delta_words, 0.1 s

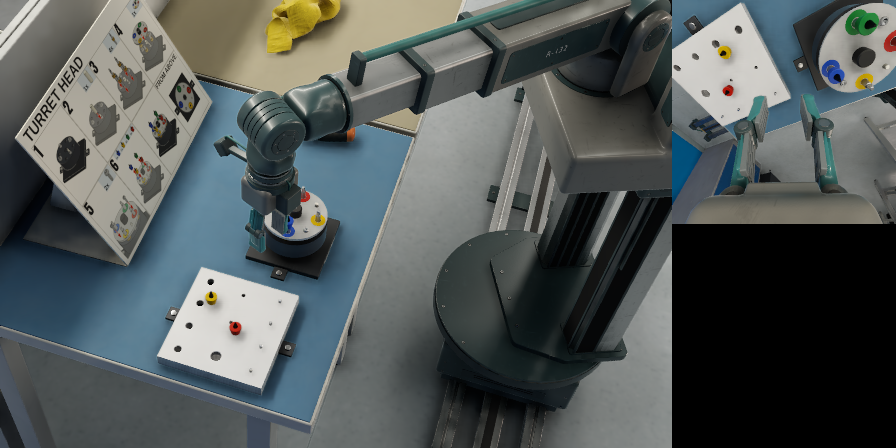R -25 1120 883, 0 100 0, 65 0 76, 36. Camera 2065, 5 78 63, 100 -7 0

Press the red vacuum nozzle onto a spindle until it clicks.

R left 27 down 4 near 62 tipaway 0
